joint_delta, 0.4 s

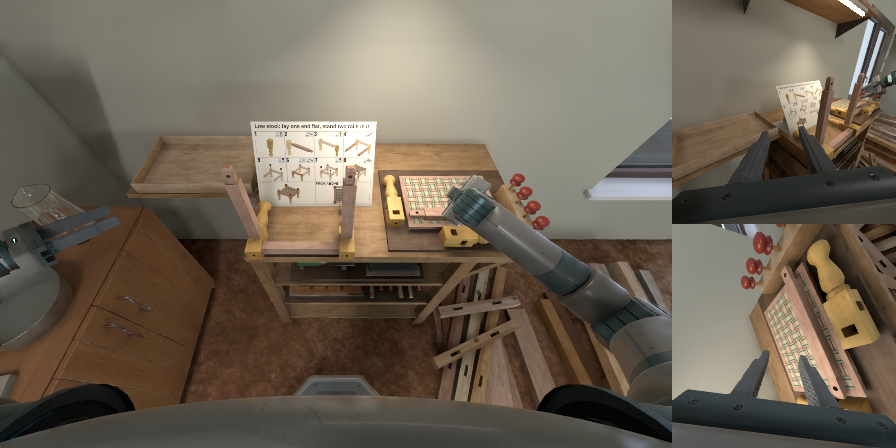R joints 27 44 -43 109 2 -77 -4, 685 -378 171, 72 -30 -63, -45 49 -75, 54. L joints 21 92 -67 89 -149 -48 49, 518 556 275, 75 -62 -24, -59 -79 16, 54. Torso joints 919. Base. Head 0 54. Camera 127 3 794, 58 0 -81, 0 -100 0

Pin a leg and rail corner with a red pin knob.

R476521674376639600658500 L497499497494508492489500 B500500500
